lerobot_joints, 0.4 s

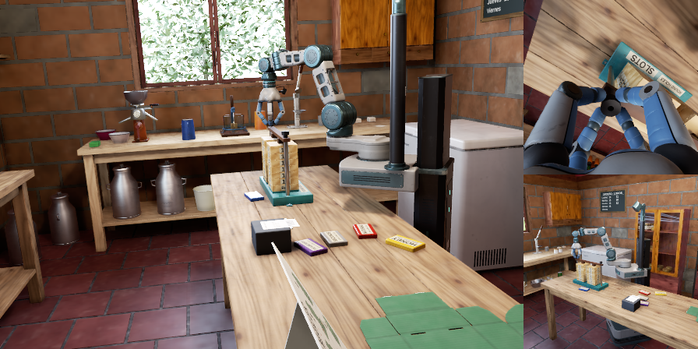R joints 10 6 15 87 -1 78 -130, 599 -131 305, 0 0 -100, -43 90 0, 27, tips 0 -23 157, 23 0 157, 0 23 157, -23 0 157. Torso joints 595. Base. Camera -449 1860 567, 48 -85 -22, -88 -48 -5
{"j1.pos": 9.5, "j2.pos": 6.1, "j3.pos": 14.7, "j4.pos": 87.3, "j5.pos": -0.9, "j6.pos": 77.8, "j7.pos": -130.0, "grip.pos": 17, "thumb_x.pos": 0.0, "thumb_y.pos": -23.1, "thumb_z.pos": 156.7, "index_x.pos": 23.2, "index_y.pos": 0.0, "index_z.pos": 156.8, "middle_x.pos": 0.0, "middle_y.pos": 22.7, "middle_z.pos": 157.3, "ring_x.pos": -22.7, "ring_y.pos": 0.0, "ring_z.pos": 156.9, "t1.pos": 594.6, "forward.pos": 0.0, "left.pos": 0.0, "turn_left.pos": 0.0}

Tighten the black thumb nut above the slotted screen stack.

{"j1.pos": 3.4, "j2.pos": 14.7, "j3.pos": 15.3, "j4.pos": 86.3, "j5.pos": -0.4, "j6.pos": 78.1, "j7.pos": -81.4, "grip.pos": 6, "thumb_x.pos": 0.0, "thumb_y.pos": -9.8, "thumb_z.pos": 150.7, "index_x.pos": 3.3, "index_y.pos": 0.0, "index_z.pos": 146.9, "middle_x.pos": 0.0, "middle_y.pos": 1.9, "middle_z.pos": 146.4, "ring_x.pos": -2.9, "ring_y.pos": 0.0, "ring_z.pos": 147.0, "t1.pos": 594.7, "forward.pos": -0.1, "left.pos": 0.0, "turn_left.pos": 0.0}
